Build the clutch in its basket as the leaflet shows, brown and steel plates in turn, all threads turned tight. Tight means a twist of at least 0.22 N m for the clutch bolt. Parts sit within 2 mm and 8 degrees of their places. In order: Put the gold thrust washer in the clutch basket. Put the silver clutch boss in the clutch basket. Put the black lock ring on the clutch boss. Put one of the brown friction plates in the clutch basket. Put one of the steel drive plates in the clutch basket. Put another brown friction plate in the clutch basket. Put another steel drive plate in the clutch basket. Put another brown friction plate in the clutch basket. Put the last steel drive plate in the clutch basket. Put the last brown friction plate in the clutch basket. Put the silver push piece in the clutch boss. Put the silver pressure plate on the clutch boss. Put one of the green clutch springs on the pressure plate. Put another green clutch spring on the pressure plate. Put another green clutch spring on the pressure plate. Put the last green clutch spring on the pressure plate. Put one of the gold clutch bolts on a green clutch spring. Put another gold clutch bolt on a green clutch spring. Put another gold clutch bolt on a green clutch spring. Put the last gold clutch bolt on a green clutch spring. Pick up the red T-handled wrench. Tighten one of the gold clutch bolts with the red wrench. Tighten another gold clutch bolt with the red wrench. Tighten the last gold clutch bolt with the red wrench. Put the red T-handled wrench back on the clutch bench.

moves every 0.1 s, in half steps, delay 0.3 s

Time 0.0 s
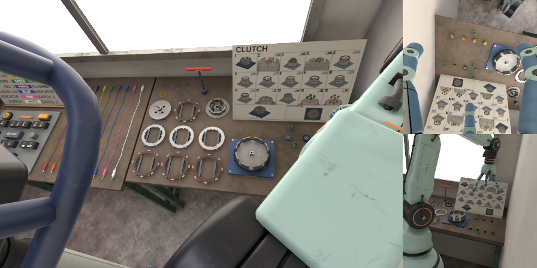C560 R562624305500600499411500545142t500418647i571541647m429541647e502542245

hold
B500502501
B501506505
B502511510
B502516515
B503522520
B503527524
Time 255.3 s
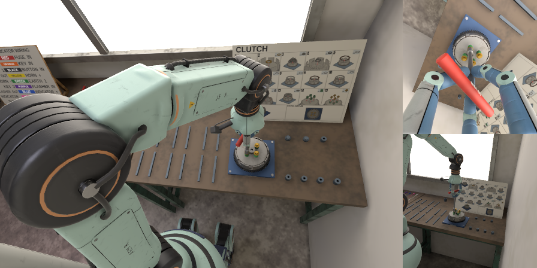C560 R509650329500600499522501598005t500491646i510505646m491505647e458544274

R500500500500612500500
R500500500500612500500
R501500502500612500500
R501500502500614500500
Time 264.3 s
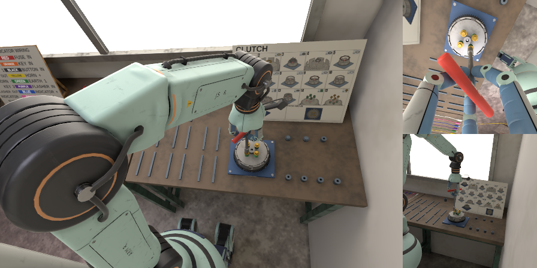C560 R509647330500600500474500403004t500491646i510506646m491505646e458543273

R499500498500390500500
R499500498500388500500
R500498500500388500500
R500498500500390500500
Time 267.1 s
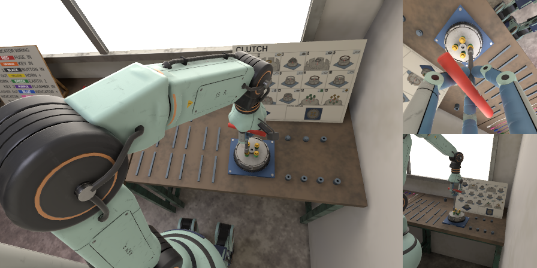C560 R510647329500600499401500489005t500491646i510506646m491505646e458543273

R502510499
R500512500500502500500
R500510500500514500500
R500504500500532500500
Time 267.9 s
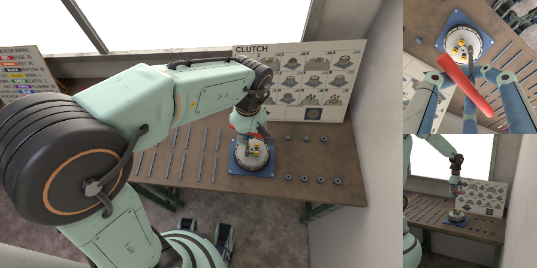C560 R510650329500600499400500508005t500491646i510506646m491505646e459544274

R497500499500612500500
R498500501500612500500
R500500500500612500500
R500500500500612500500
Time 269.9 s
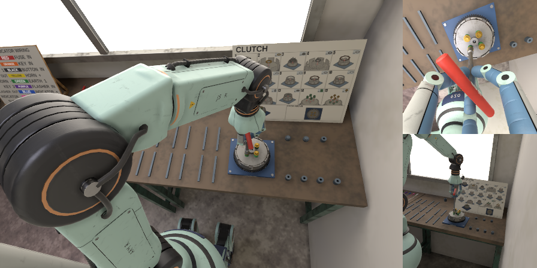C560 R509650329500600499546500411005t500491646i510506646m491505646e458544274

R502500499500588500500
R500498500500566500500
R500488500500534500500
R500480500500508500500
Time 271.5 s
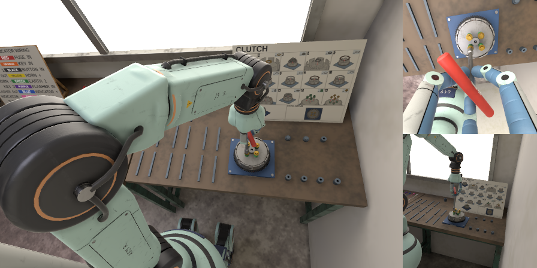C560 R509648329500600499577500436005t500491646i510506646m491506646e458543273

R499498498500388500500
R502500499500390500500
R502500499500390500500
R502498499500388500500
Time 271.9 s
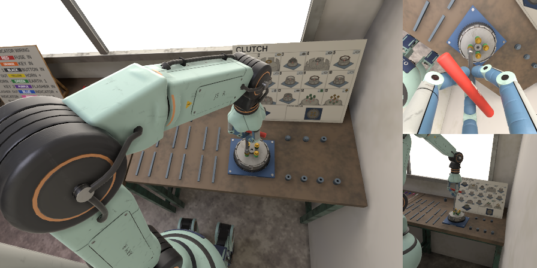C560 R509648329500600499600500504005t500491646i510506646m491506646e457543273

R502498499500388500500
R502500499500388500500
R500500500500388500500
R500498500500388500500
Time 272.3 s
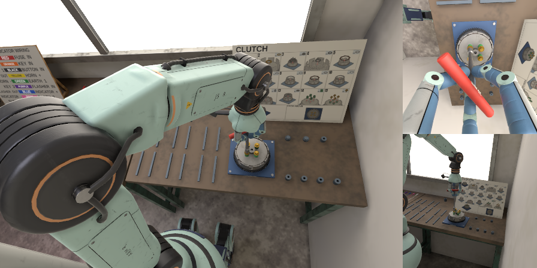C560 R509648329500600500556500583005t500491646i510506646m491506646e457543273

R503498501499388498500
R503500501499388498500
R500500500500390500500
R500498500500390500500
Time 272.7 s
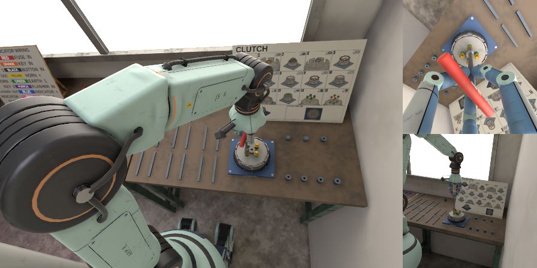C560 R509648329500600500476500597005t500491646i510506646m491506646e458543273

R501498502500388500500
R501500502500392500500
R500500500500412500500
R500500500500436500500
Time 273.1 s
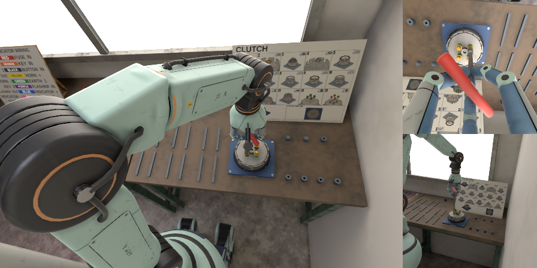C560 R510648329500600500412500548005t500491646i510506646m491506646e458543273

R498498501500466500500
hold
Ri485493491m514493492
R500500500500500500500
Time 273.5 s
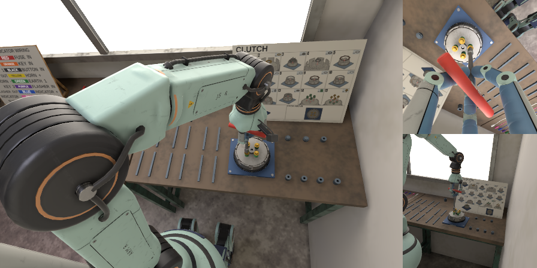C560 R510648329499600500400499491005t500491646i510506646m491506646e458544273

hold
hold
R502500499
R503504496
R501510497
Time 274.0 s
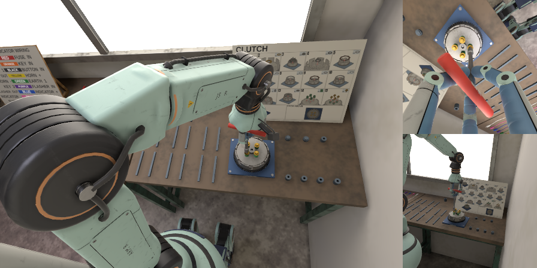C560 R510648329499600500401499489005t500491646i510506646m491506646e458544273

R500512500500502500500
R500510500500514500500
R500504500500532500500
R500500500500566500500
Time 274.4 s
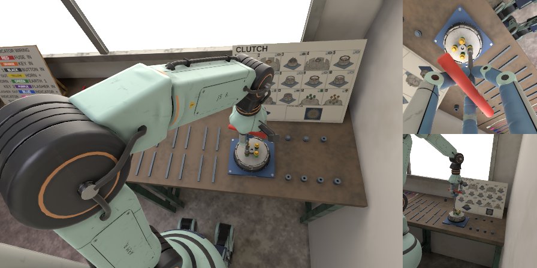C560 R510649329499600499401499489005t500491646i510506646m491506646e458544273

R500500500500596500500
R499500498500608500500
R497500499500610500500
R497500499500612500500
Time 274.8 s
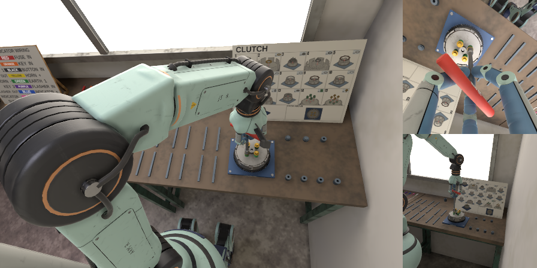C560 R510650329499600500401499516005t500491646i510506646m491506646e459544274

R500500500500612500500
R500500500500612500500
R498500501500612500500
R497500499500612500500
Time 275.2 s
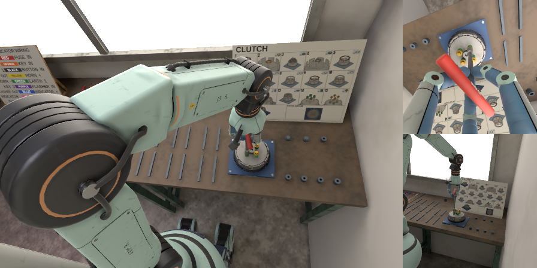C560 R509650329500600500454500589005t500491646i510506646m491506646e458544274

R498500501500612500500
R498500501500612500500
R498500501501612502500
R500500500501612502500
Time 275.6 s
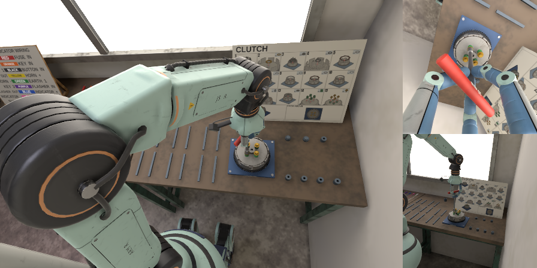C560 R509650329500600499535500594005t500491646i510506646m491506646e458544274

R500500500500612500500
R501500502500612500500
R499500503500610500500
R500500500500612500500
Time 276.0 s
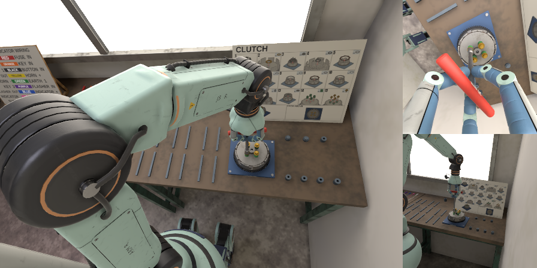C560 R509650329499600499593501537005t500491646i510506646m491506646e458544274

R500500500500612500500
R501500502500612500500
R501502502500612500500
R501500502500612500500
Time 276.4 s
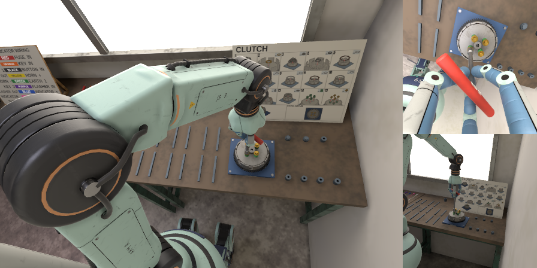C560 R509651329500600499590500456005t500491646i510506646m491506646e458544274

R500500500500612500500
R502502499500612500500
R502500499500608500500
R500500500500588500500
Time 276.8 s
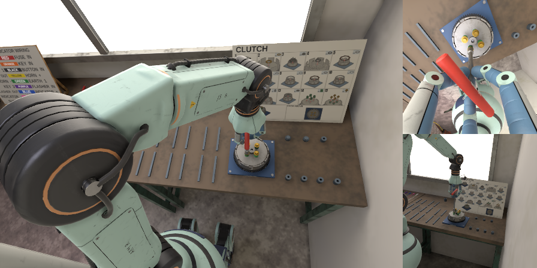C560 R509651330499600499537500407005t500491646i510506646m491506646e459544274

R501498502500564500500
R500488500500534500500
R500480500500508500500
R500482500500486500500
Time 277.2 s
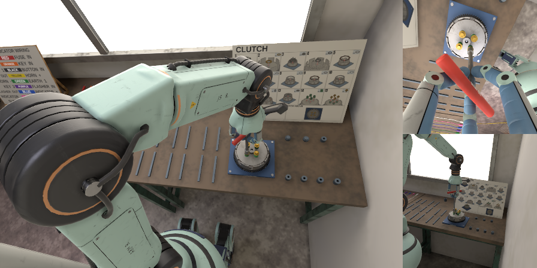C560 R509651329500600500457499410005t500491646i510506646m491506646e459544274

R500494500500464500500
R500500500500432500500
R498500501500404500500
R497500499500392500500
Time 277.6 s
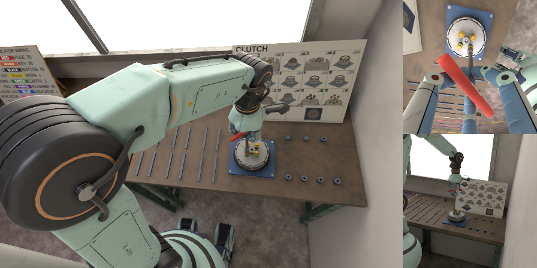C560 R509648330500600500456500410005t500491646i510506646m491506646e458544273

R499500498500388500500
R499500498500388500500
R500498500500388500500
R498498501500390500500
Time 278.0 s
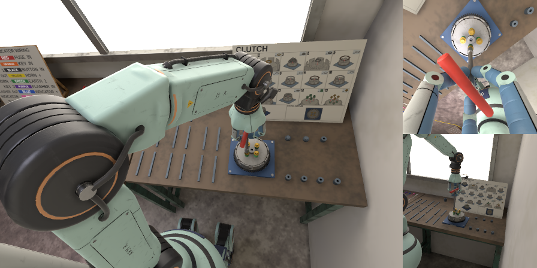C560 R509648330499600499524500403005t500491646i510506646m491506646e458544273

R499500498500390500500
R499500498500388500500
R499498498500388500500
R499498498500388500500
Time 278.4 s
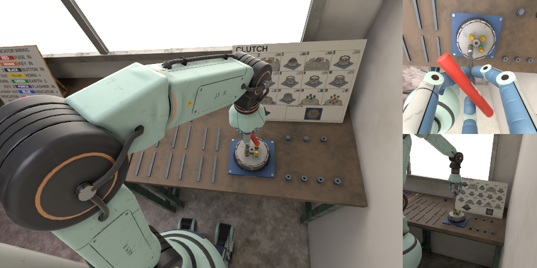C560 R509648329500600499588500453005t500491646i510506646m491506646e458543273

R502500499500390500500
R502500499500388500500
R502498499500388500500
R500498500500390500500
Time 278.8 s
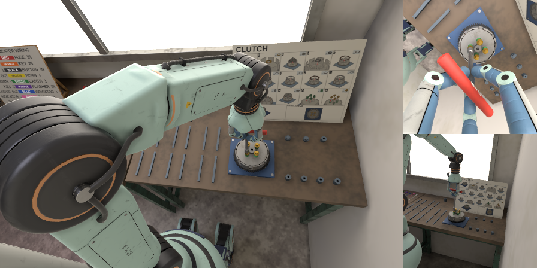C560 R509648329500600499594500534005t500491646i510506646m491505646e457543273

R500500500500388500500
R502500499500388500500
R502498499500390500500
R502498499500388500500
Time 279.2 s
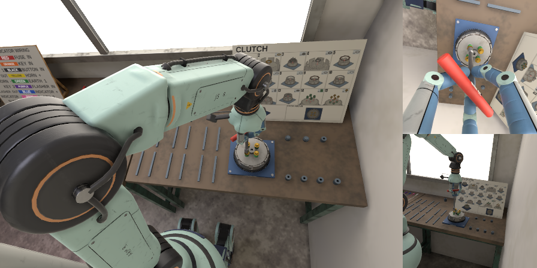C560 R509648329500600500538500593005t500491646i510506646m491505646e457543273

R501500502499388498500
R501500502499388498500
R501498502500388500500
R500498500500390500500
